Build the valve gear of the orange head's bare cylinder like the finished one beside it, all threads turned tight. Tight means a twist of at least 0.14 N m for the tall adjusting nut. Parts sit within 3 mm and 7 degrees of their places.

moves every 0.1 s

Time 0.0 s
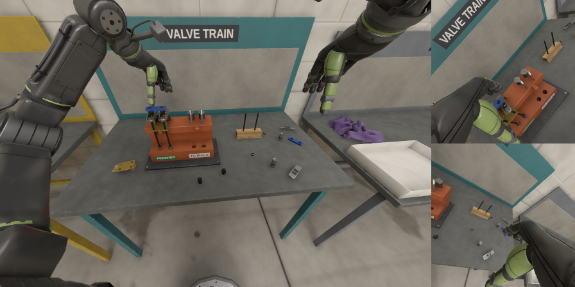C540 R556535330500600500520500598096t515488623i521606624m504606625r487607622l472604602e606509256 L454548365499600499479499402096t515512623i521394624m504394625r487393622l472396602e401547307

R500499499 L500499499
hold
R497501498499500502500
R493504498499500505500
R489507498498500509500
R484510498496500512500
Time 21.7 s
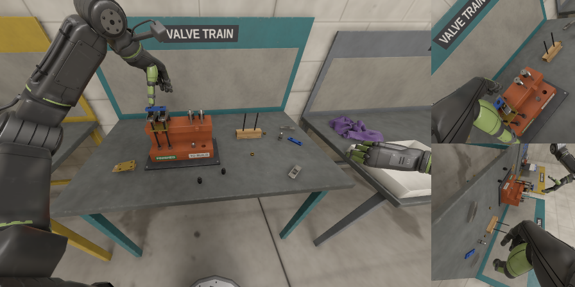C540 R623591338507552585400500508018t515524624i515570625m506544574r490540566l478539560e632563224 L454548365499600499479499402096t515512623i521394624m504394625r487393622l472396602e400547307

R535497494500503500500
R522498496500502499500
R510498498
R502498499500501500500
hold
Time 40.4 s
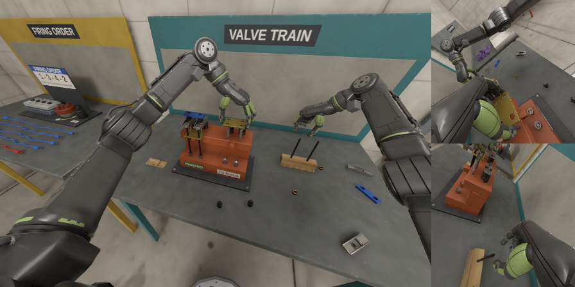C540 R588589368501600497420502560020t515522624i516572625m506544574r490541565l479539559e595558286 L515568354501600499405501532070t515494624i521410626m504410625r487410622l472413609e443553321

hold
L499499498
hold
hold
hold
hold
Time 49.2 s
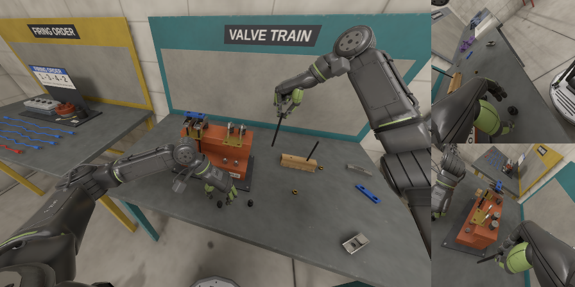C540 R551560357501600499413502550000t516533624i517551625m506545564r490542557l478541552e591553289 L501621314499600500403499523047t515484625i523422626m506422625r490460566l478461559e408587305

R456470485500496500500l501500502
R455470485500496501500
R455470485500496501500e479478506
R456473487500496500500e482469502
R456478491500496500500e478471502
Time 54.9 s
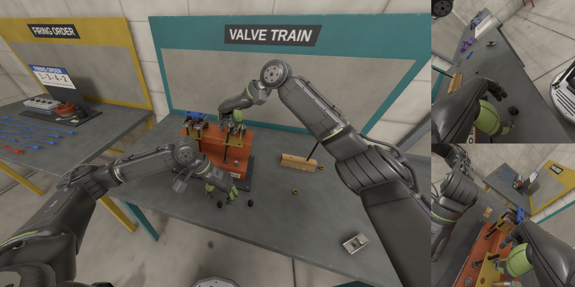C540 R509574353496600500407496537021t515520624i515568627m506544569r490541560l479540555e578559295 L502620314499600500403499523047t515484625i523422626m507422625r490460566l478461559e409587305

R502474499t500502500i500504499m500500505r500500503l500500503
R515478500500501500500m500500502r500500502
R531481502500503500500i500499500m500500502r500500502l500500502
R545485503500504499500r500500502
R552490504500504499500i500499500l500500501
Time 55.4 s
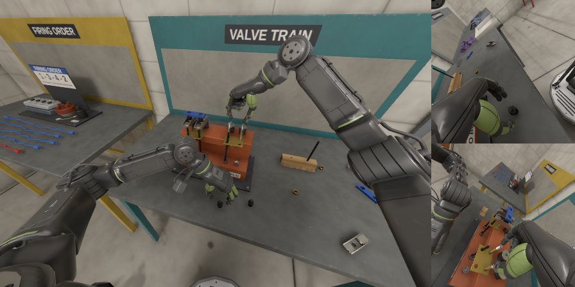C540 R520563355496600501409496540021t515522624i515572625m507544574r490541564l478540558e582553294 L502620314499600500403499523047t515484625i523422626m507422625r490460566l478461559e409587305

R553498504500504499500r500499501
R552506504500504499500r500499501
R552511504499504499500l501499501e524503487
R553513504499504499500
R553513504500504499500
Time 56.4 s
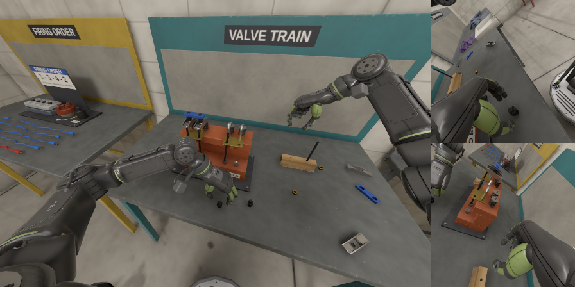C540 R577575361499600499416500554021t515522624i515572626m507544574r490540566l479539560e601557283 L502621314499600500403499523047t515484625i523422626m507422625r490460566l478461559e408587305

R551514504500504499500
R548514504500504498500
R538513503499503498500
R526511502499502499500
R521510501500502499500
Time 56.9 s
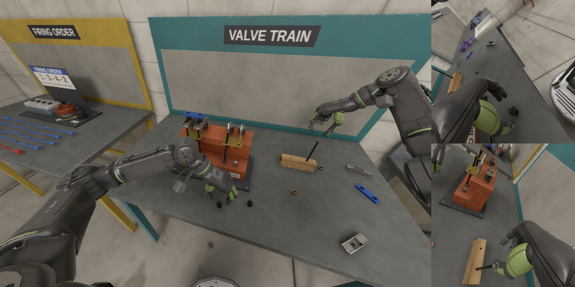C540 R600583363500600498419501559021t515522624i515572626m507544574r490540566l479539560e598552284 L502621314499600500403499523047t515484625i523422626m507422625r490460566l478461559e408587305

R516512500
R508516499
R502514498
R500508497
hold
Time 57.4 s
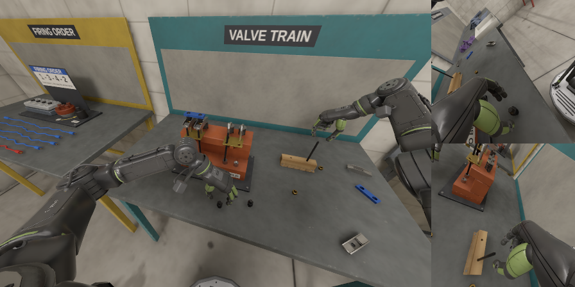C540 R605590364500600498420502559021t515522624i515572626m507544574r490540566l479539560e596551286 L502621314499600500403499523047t515484625i523422626m507422625r490460566l478461559e408587305

hold
hold
hold
R498505497500500499500t500504500i500494500
R499511497
R499515497t500504500i500494500
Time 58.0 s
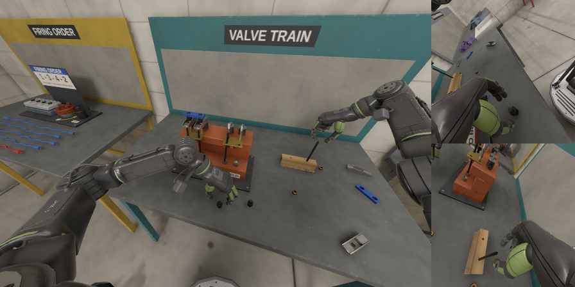C540 R605593363501600498420502559016t515525624i515568626m507544574r490540566l479539560e598555285 L502621314499600500403499523047t515484625i523422626m507422625r490460566l478461559e408587305

R499513498t499504500i500494500
R499510498i500494500
R498505498t500504500i501494500
R498502497t500504500i501493500
Rt501504500i501494500
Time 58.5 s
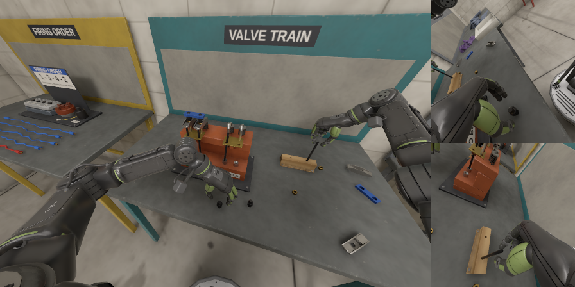C540 R605598363501600498420502559007t515530624i516559626m507544574r490540566l479539560e600559284 L502621314499600500403499523047t515484625i523422626m507422625r490460566l478461559e408587305

R499499498t500504500i500494500
Rt500504500i501494499
Rt500504500i501495499
Rt500501500i500498499
Rt501505498i501494498m500500499l500500499
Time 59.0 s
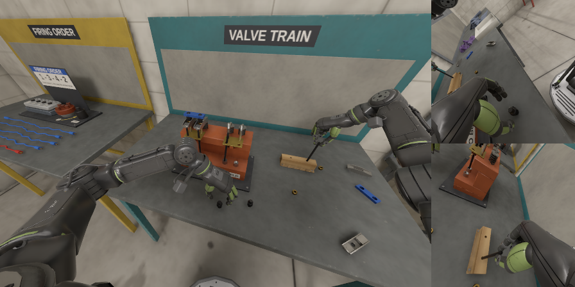C540 R605598363501600498420502559000t515533625i517554626m506544574r490540566l479539560e599559284 L502621314499600500403499523047t515484625i523422626m507422625r490460566l478461559e408587305

Rt501509497i502490497m500500497r500500497l500500497
Rt501512496i502488495l501500497
Rt501511497i502488496m500500497r500500497
R498498498m500500497r500500497l501501497
R497498497m500500497r500500497
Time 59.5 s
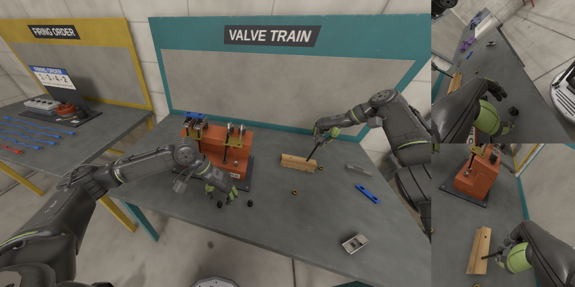C540 R605598363501600498420502559000t515534624i517552626m507544570r490540562l479539556e599559284 L502621314499600500403499523047t515484625i523422626m507422625r490460566l478461559e408587305

Rm500500497
R498499498t501512496m500500497r500500497l500500498
hold
Rm500500497r500501497l500500498
R499497498
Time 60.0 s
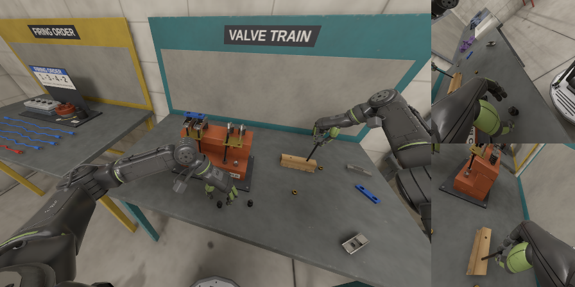C540 R604598363501600498420502559000t515534624i518552626m507544566r491540558l479540553e600559283 L502621314499600500403499523047t515484625i523422626m507422625r490460566l478461559e408587305

R499494498
R499488498t502511497m500501498r499501499l500501499
R499481498
R498476498
R497473498r500501499l500501499
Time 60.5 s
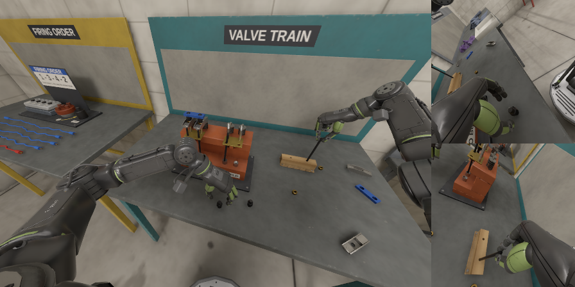C540 R605591363501600498420502560000t516534624i518552626m507545563r490541557l479541552e598555284 L502621314499600500403499523047t515484625i523422626m507422625r490460566l478461559e408587305

R491472497
R477472495500499500500e508499493
R465473492500497500500e512505490
R458472491500496500500
R454470491500496500500
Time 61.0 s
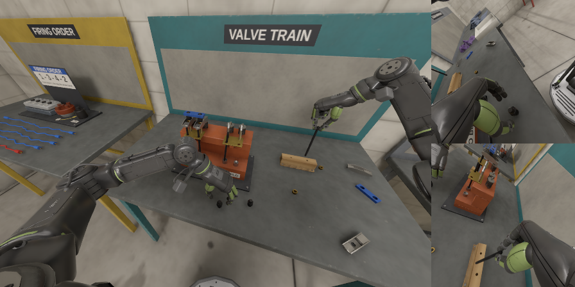C540 R592576361502600498418503557000t516535624i518552626m507545563r490542556l478542551e601552282 L502620314499600500403499523047t515484625i523422626m507422625r490460566l478461559e408587305

R452470492500495500500
R453471492500495501500
R454471492500496501500
R454472492500496500500
R453473492500496500500
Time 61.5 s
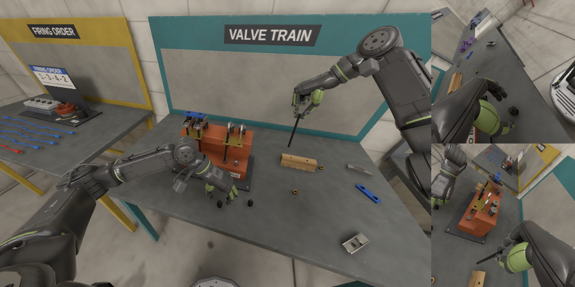C540 R567561357502600498413503550000t516535624i518552626m507545563r490542556l478542551e597549285 L502620314499600500403499523047t515484625i523422626m507422625r490460566l478461559e408587305

R452475491500496500500
R452478491500496501500e482489509
R451480491500495501500t503511496r500501500e480487509
R450484491500495500500
R449486491500496500500
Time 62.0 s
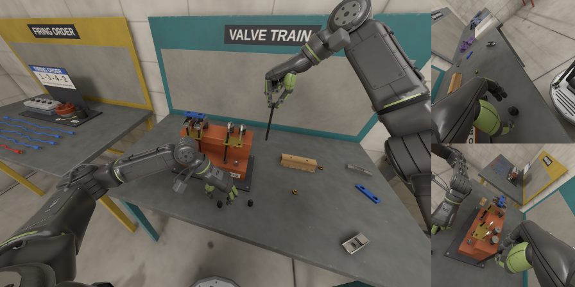C540 R540550353502600498410503543000t517535624i518552626m507545563r490543556l478542551e587543290 L502621314499600500403499523047t515484625i523422626m507422625r490460566l478461559e408587305

R450488491500496501500
R453491491500496501500
R466500493500497500500
R480508495
R493511497
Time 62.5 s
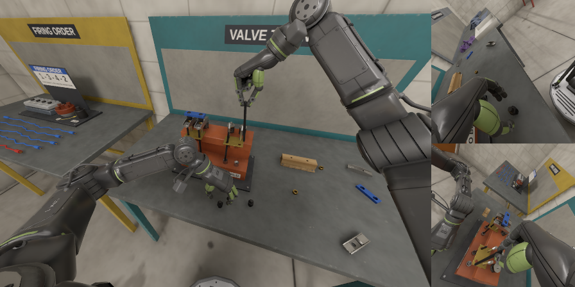C540 R520549350503600498407503538000t517535624i518552626m507545563r490543556l478542551e577542294 L502620314499600500403499523047t515484625i523422626m507422625r490460566l478461559e409587305

R500509498
R502505498
hold
hold
hold
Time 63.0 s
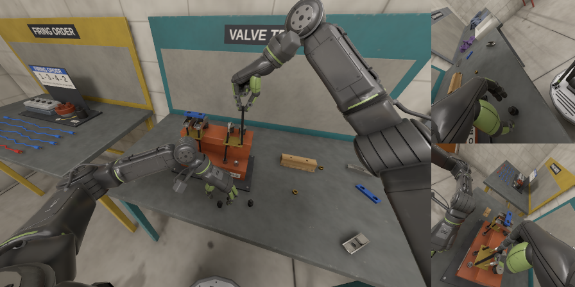C540 R519552350502600498407503538000t517535624i518552626m507545563r490543556l478542551e578544294 L502620314499600500403499523047t515484625i523422626m507422625r490460566l478461559e409587305

R501498499
hold
R502499499501500503500
R504500500503500505500
R505500500503500506500
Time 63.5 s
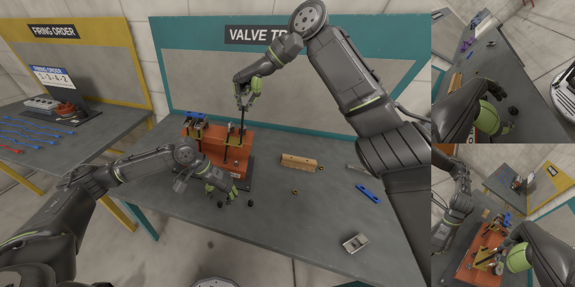C540 R520552350499600500407499538000t517535624i518552626m507545563r490543556l478542551e580546294 L502620314499600500403499523047t515484625i523422626m507422625r490460566l478461559e409587305

R504499500503500505500
R503499499502500503500
R501499499
hold
hold
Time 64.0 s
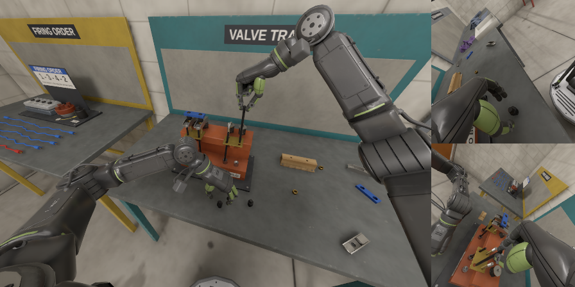C540 R520552351494600503408493538000t517535624i518552626m507545563r490543556l478542551e582548293 L502620314499600500403499523047t515484625i523422626m507422625r490460566l478461559e408587305

hold
hold
R502499499t500510497
R502500499
hold
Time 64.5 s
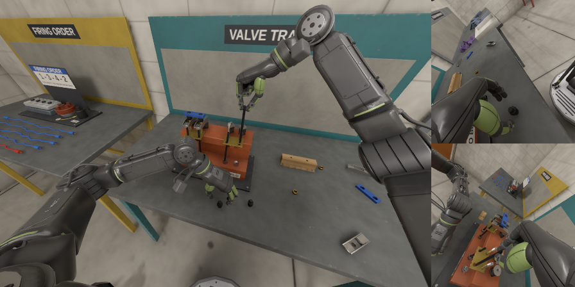C540 R521552351494600503408493537000t516535624i518552626m507545563r490543556l478542551e582548293 L502620314499600500403499523047t515484625i523422626m507422625r490460566l478461559e408587305

hold
hold
R500499498499500501500
R499501498498500501500
hold
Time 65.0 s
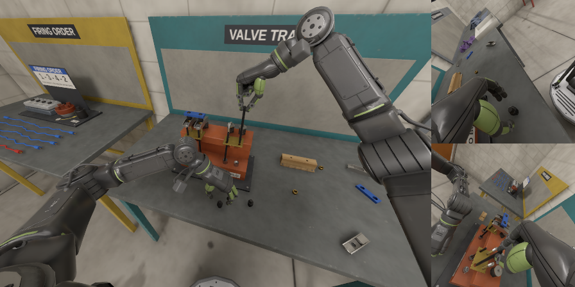C540 R520552351493600501408493538000t516535624i518552626m507545563r490543556l478542551e582549293 L502620314499600500403499523047t515484625i523422626m507422625r490460566l478461559e408587305

R500501499
R501502499
R501503498
R501503498
R500503498e503499499
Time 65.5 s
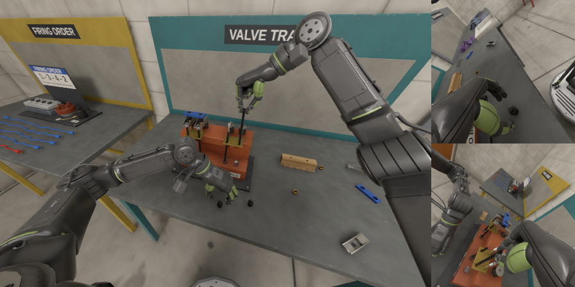C540 R520554351493600501408493538000t516535624i518552626m507545563r490543556l478542551e582550293 L502620314499600500403499523047t515484625i523422626m507422625r490460566l478461559e408587305

R500502499e502499499
hold
hold
hold
R502505498
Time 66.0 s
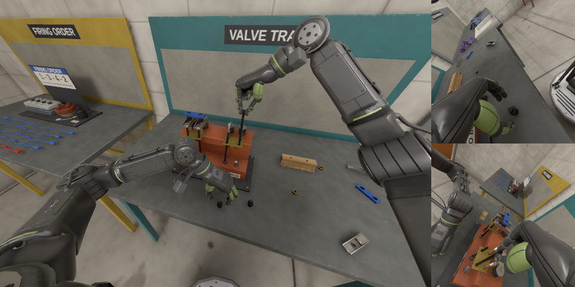C540 R520555351493600501408493538000t516535624i518552626m507545563r490543556l478542551e583550293 L502621314499600500403499523047t515484625i523422626m507422625r490460566l478461559e408587305

R503512498
R502521498
R501527499
R501530499
R501530499
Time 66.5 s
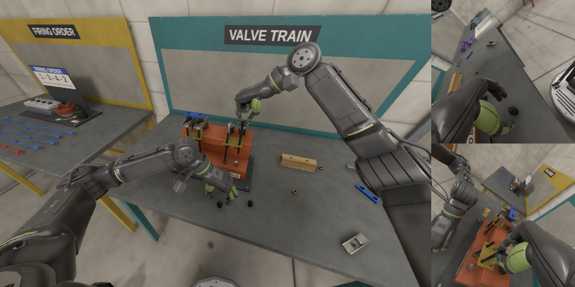C540 R521567351493600501408493538000t516535624i518552626m507545563r490543556l478542551e586559292 L502621314499600500403499523047t515484625i523422626m507422625r490460566l478461559e408587305

R500530498
R500529498t502511497i501488495
R501520499
R501508499
R500501499
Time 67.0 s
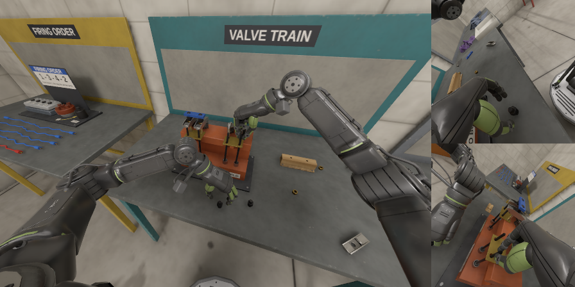C540 R521580351493600501408493537000t517534624i517552626m507545563r490543556l478542551e588567290 L502621314499600500403499523047t515484625i523422626m507422625r490460566l478461559e408587305

hold
hold
Rt501505498i501494498
R501498499t500499500i500499500
R500496499t500498500i500502500
R500492498t500496500i500504500
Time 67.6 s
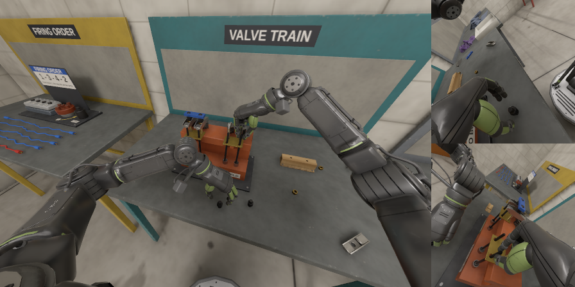C540 R521579351493600501408493537002t517532624i516553626m507545563r490543556l478542551e588567290 L502621314499600500403499523047t515484625i523422626m507422625r490460566l478461559e408587305

R500484498t500492500i499513499m500499503r500499502l500499501
R500478498t499493500m500499505r500500504l501497503
R499477499t499498500i499508500m500499504r500499504l501498505
R499477499t499502500m500499507r500498506
R500483499m500500505r500498505l500500502
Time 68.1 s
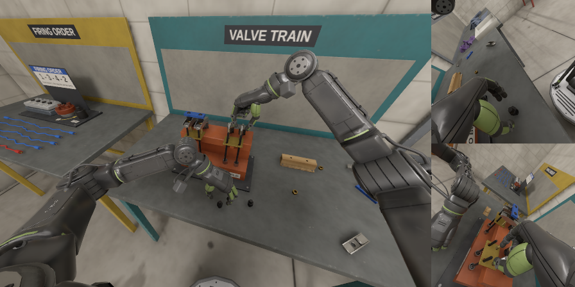C540 R520568351493600501408493537012t516528624i515565626m507543570r490541562l479539555e586560292 L502621314499600500403499523047t515484625i523422626m507422625r490460566l478461559e408587305

R501488499m500500505r500499504l500500503
hold
R500497498m500500502r500500502l500500503
hold
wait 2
Rt499496501i500506501m499500505
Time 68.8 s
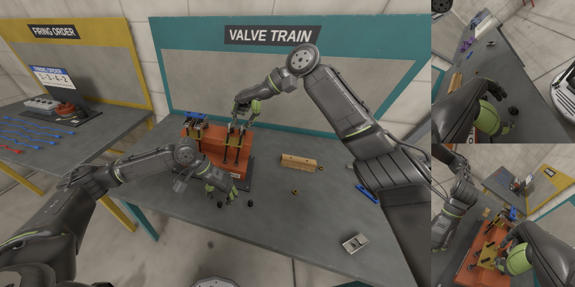C540 R520567351493600501408493538011t516528624i515565626m507543574r490540566l478539559e585559292 L502621314499600500403499523047t515484625i523422626m507422625r490460566l478461559e408587305

Rt499484502i500519502m499504521
Rt499470501i502531501m497525543
Rt500465498i506531498m499549545
Rt501473497i506523497m498558530
Ri506511497m503542510
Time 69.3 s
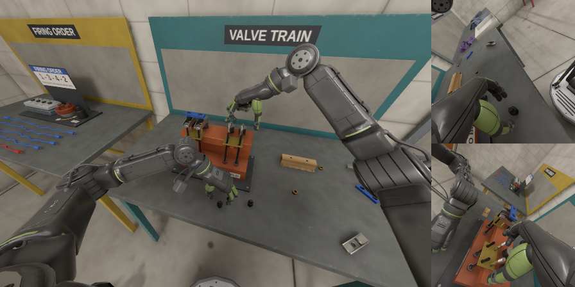C540 R520567351493600501408493538085t515493624i520599626m504586625r490540566l478539559e585559292 L502621314499600500403499523047t515484625i523422626m507422625r490460566l478461559e408587305

Rm502520500
hold
Ri501501500
hold
hold
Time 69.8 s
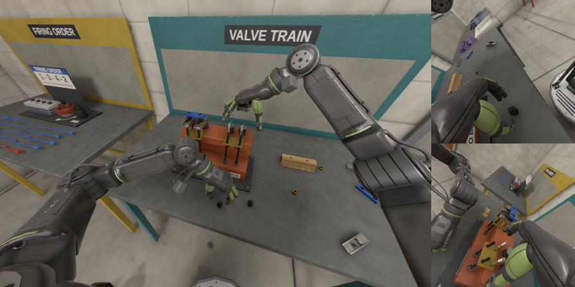C540 R520567351493600501408493538096t516488623i524606624m506606625r490540566l478539559e585559292 L502621314499600500403499523047t515484625i523422626m507422625r490460566l478461559e408587305

R502499498t499502501i500499501m500498500
R506497494500502500500t499517501i500488501m500487500e508499496
R513495489500505500500t500516501i500487501e517498492
R525492480500509500500i500487500m500488500e528500485
R534491473500513499500i500488500m500488500e534503480
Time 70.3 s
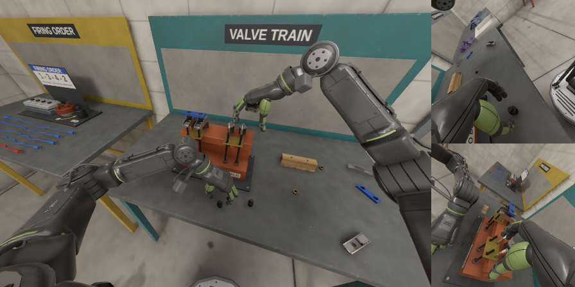C540 R528564345493600502412493547072t515504627i524591625m506592625r490540566l478539559e593558288 L502620314499600500403499523047t515484625i523422626m507422625r490460566l478461559e409587305

R540491471500515499500t500506499i500488500m500488500e537503475
R543495473499516500500t499501498i500494500m500495500
R544499481499516500500t499507499i500496500m500495500
R545505489499516499500t500502500i500498500
R547512497499516499500t500503500
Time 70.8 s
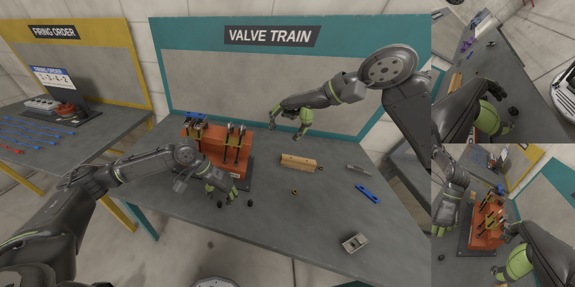C540 R552565336495600503430495571056t515510624i524581625m506581625r490540566l478539559e611561274 L502621314499600500403499523047t515484625i523422626m507422625r490460566l478461559e408587305

R547516503499516500500t500502500i500498500
R548519507499516500500t500507500i500496500m500497500r500500499l501500499
R548520508499516499500t500502500i500499500m500499500r499500500l500500501
R548521508499516499500i500501500m500501500
R548521508499517499500r500500501l500500501
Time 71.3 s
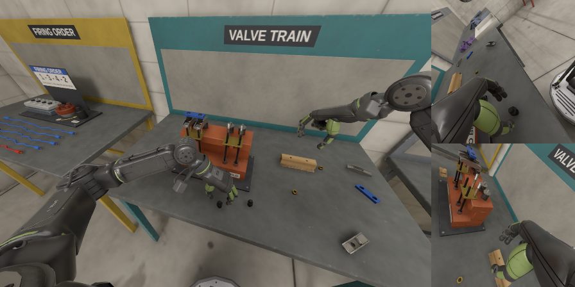C540 R578576340497600502455496589052t515513625i524580625m506580625r490540566l478539560e620566260 L502621314499600500403499523047t515484625i523422626m507422625r490460566l478461559e408587305

R548520509499517499500e510504481
R547520509499516499500e508502484
R548521508499516499500
R548521508500516499500
R547521508500516500500
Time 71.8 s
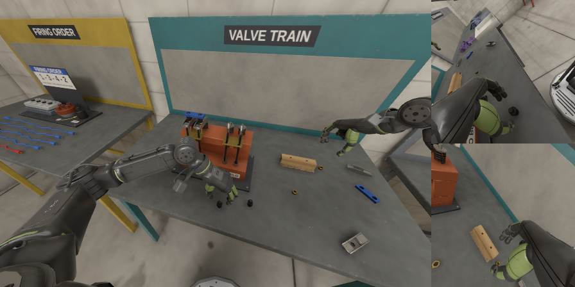C540 R605588345498600501484498599053t515513625i524580625m506581625r490540566l479539560e624568252 L502621314499600500403499523047t515484625i523422626m507422625r490460566l478461559e408587305

R547521509499516500500
R547521509499517499500
R546521508499517499500
R547521508499516499500
R547521508500516499500
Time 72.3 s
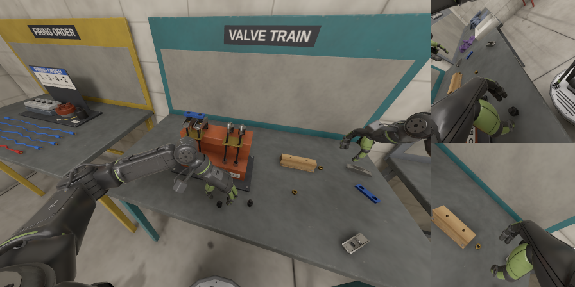C540 R631600350498600499515501599053t515513625i524580625m506581625r490540566l479539560e624570252 L502621314499600500403499523047t515484625i523422626m507422625r490460566l478461559e408587305

R546521509500516499500
R547521509499517499500
R546521509499517499500
R544520509500516499500
R535519507500512499500
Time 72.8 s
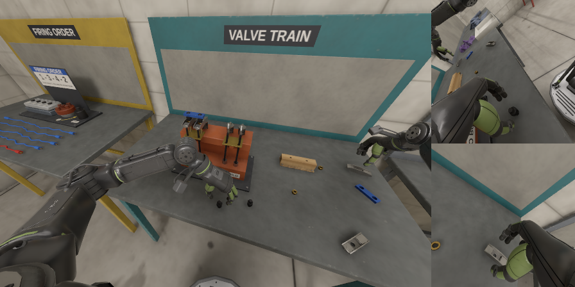C540 R656613354499600498543502590053t515513625i524580625m506581625r490540566l479539560e618571262 L502621314499600500403499523047t515484625i523422626m507422625r490460566l478461559e408587305

R525515505500509499500
R520514504500508499500
R513515503500506499500
R504517501
R499512500
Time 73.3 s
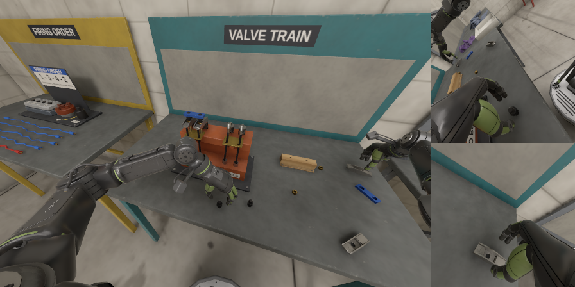C540 R665622356499600498552502585053t515513625i524580625m506581625r490540566l479539560e609568274 L502621314499600500403499523047t515484625i523422626m507422625r490460566l478461559e408587305

R498505498
hold
hold
hold
R498498499
R498499499t500505500i500495500m500495500
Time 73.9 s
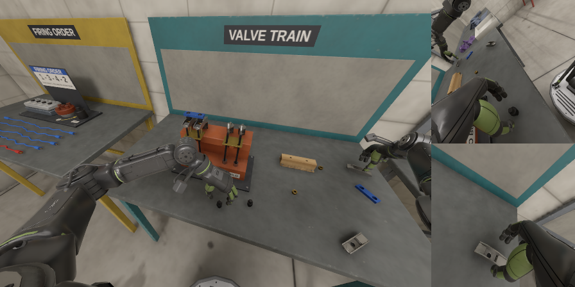C540 R665623356499600498552502585053t515513625i524580625m506581625r490540566l479539560e609568274 L502621314499600500403499523047t515484625i523422626m507422625r490460566l478461559e408587305

R495504497500501499500
R494509495t500505500i500495500
R496512495500501500500t500504500i500495500m500495500
R498511498t500504500i500495500m500495500
R497508499t500504500i500495500
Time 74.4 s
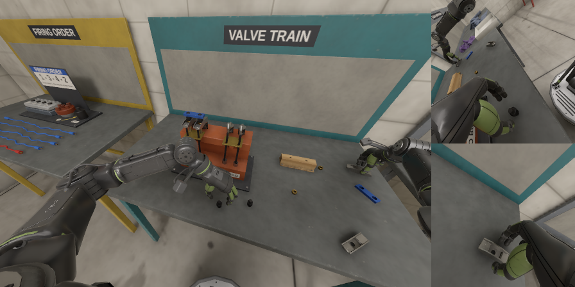C540 R663628355500600498553502584039t515519625i524573625m506574625r490540566l479539560e610573272 L502621314499600500403499523047t515484625i523422626m507422625r490460566l478461559e408587305

R497504499t500504500i500495500m501495500
Rt500505500i500495500m501495500
Rt500505500i500495500m500495500
Rt500505500i500495500m500495500
Rt500505500i500495500m500495500
